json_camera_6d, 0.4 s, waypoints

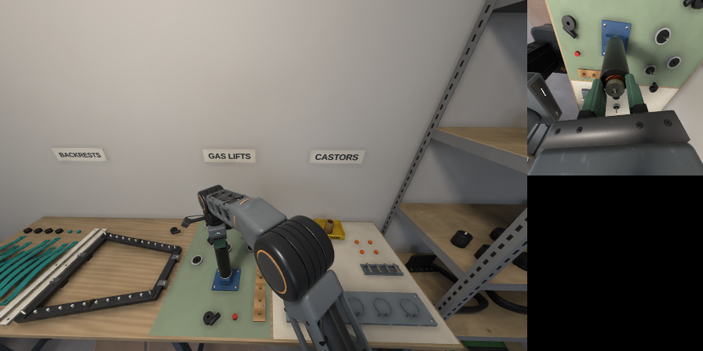R -158 234 637, 0 87 49, -27 -48 84, 33. Base. Camera 766, 0 -87 -49
{"arm": {"position": [-0.158, 0.234, 0.637], "rotation": [-0.964, 0.129, -0.232, -0.266, -0.476, 0.838], "gripper": 0.033}, "base": [0.000, 0.000, 0.000]}

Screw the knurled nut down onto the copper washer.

{"arm": {"position": [-0.157, 0.234, 0.637], "rotation": [-0.399, 0.451, -0.799, -0.917, -0.203, 0.343], "gripper": 0.033}, "base": [0.000, 0.000, 0.000]}
